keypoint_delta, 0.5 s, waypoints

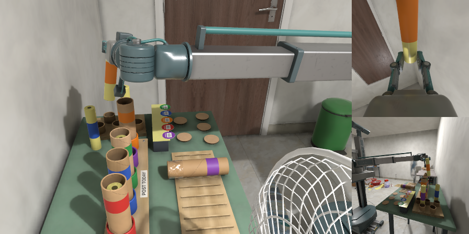R -170 230 755, -40 14 91, -91 -21 -37, 31. Base. Camera 599, 0 51 86, 100 0 0

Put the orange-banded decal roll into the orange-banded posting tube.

R537528522451459488467479472 B500500500
